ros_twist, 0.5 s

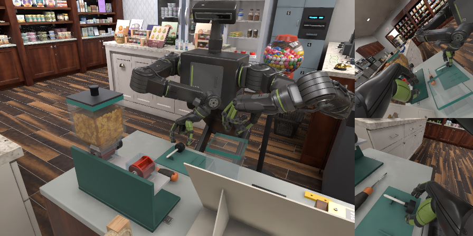R 309 3 53, 43 9 -90, 2 -100 -9, 54, tips 15 12 124, 23 81 126, 6 81 125, -10 40 66, -21 39 60. L 460 271 264, 4 -35 -93, -10 93 -35, 12, tips 15 -33 124, 23 -60 126, 6 -60 125, -10 -40 66, -21 -39 59. Base. Camera 1038 441 563, -77 -48 -43, -54 84 2

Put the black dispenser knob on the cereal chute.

right_twist: {linear: {x: 0.000, y: -0.001, z: -0.047}, angular: {x: 0.00, y: 0.00, z: -0.01}}
right_gripper: {position: 0.054}
right_thumb: {thumb_x: 0.000, thumb_y: 0.000, thumb_z: 0.000}
right_index: {index_x: 0.000, index_y: 0.000, index_z: 0.000}
right_middle: {middle_x: 0.000, middle_y: 0.000, middle_z: 0.000}
right_ring: {ring_x: 0.000, ring_y: 0.000, ring_z: 0.000}
right_little: {little_x: 0.000, little_y: 0.000, little_z: 0.000}
left_twist: {linear: {x: -0.001, y: 0.000, z: 0.000}, angular: {x: 0.00, y: 0.00, z: 0.00}}
left_gripper: {position: 0.012}
left_thumb: {thumb_x: 0.000, thumb_y: 0.000, thumb_z: 0.000}
left_index: {index_x: 0.000, index_y: 0.000, index_z: 0.000}
left_middle: {middle_x: 0.000, middle_y: 0.000, middle_z: 0.000}
left_ring: {ring_x: 0.000, ring_y: 0.000, ring_z: 0.000}
left_little: {little_x: 0.000, little_y: 0.000, little_z: 0.000}
cmd_vel: {linear: {x: 0.000, y: 0.000}, angular: {z: 0.000}}
